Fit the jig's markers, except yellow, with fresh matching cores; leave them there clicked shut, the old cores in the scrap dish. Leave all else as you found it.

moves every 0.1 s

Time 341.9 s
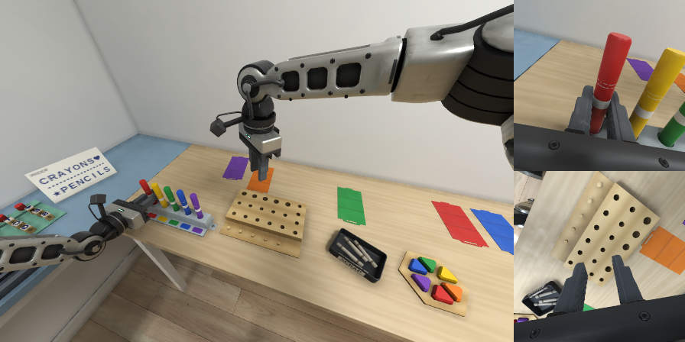C540 R498571333500600500451500587031e559504296 L409608351530514594595500469017e374542260 E505540

L500514500497500500500
L500518500496500501500
L500518499
L500517499
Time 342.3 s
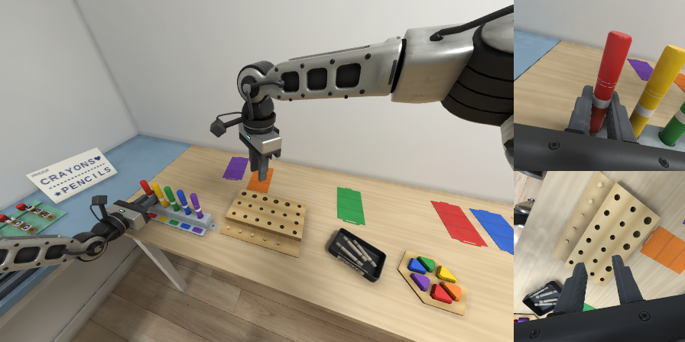C540 R498571333500600501451499587031e559504297 L409609351530514594595500470018e374543262 E505540

L500511499496500501500
L500505499497500500500
L500499499499500500500
L500495499
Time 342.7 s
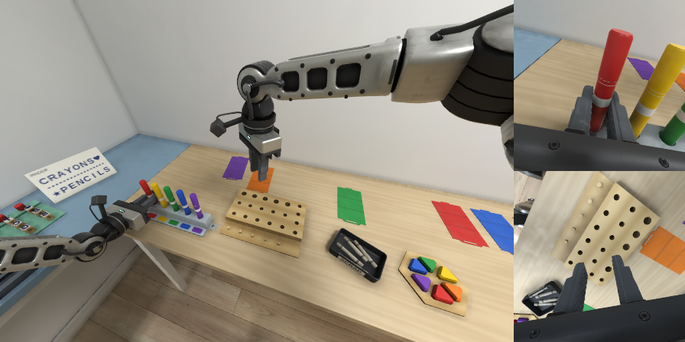C541 R498571333500600500451500587031e559504296 L409609350530515594595500470017e374542260 E505540

hold
L500494500
hold
hold
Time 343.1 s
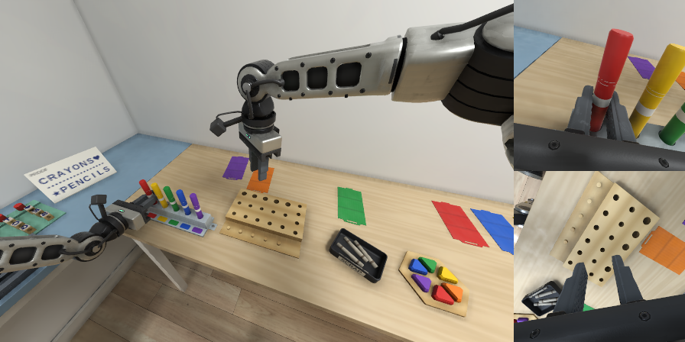C541 R498571333500600500451500587031e560504296 L409609350530516594595500470017e374542260 E505540

L500494500501500499514
hold
hold
hold
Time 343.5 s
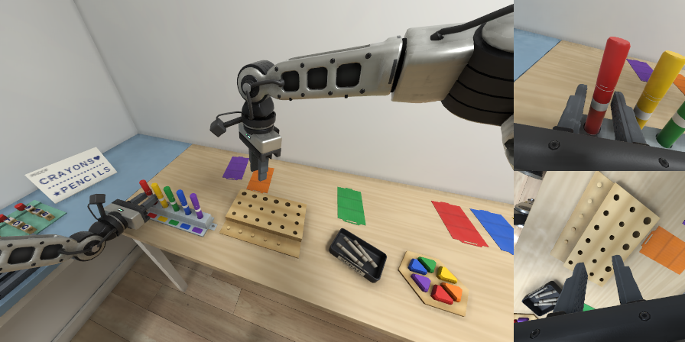C541 R498571333500600500451500587031e559504296 L409607350530515594595500470031e374542260 E505540

L499501497
L497500491
L495500484
L494500479
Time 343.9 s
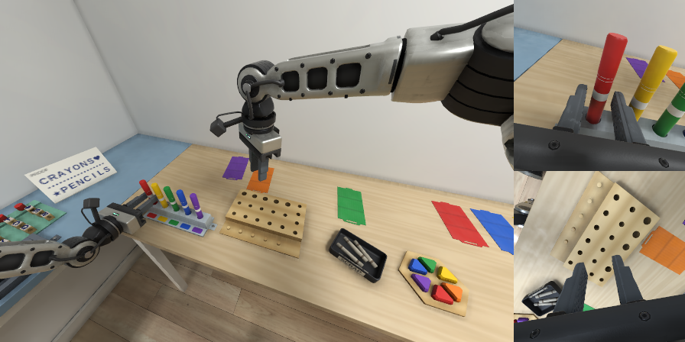C541 R498571333500600500451500587031e559504296 L408607346530515594595500470031e373541257 E505540

L491500474
L489498468
L489491466
L490483468
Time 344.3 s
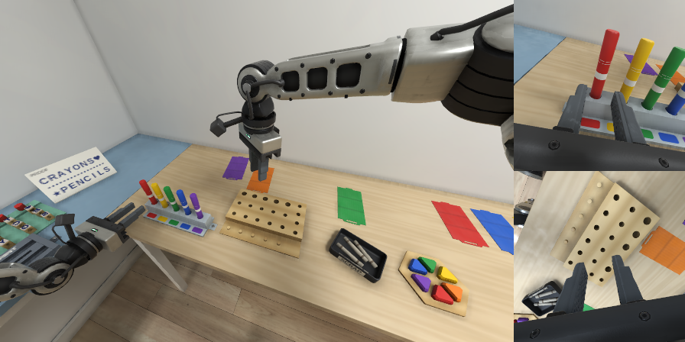C541 R498571333500600500451500587031e560504296 L403605332530515594595500470031e370536247 E505540

L492478474
L493480480
L496486487
hold
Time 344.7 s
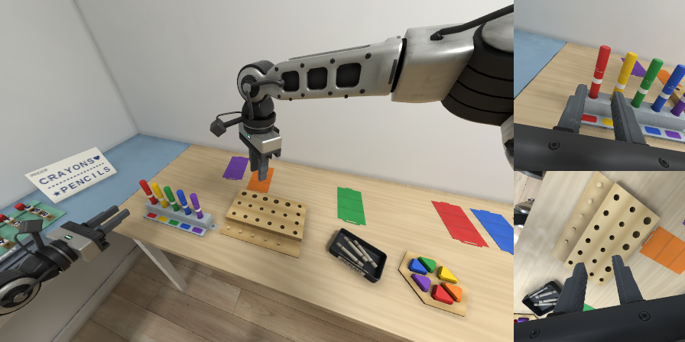C541 R498571333500600500451500587031e559504296 L401597324530515594595500470031e368530236 E505540

L500499499
hold
hold
hold
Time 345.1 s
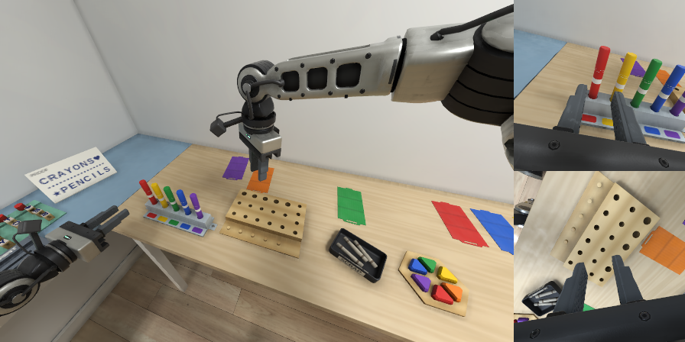C541 R498571333500600500451500587031e559504296 L401597324530515594595500470031e368529235 E505540

hold
hold
hold
hold
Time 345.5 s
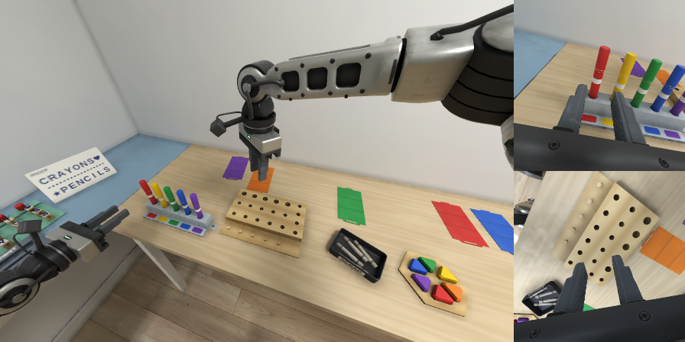C541 R498571333500600500451500587031e559504296 L401597324530515594595499470031e368529235 E505540

done
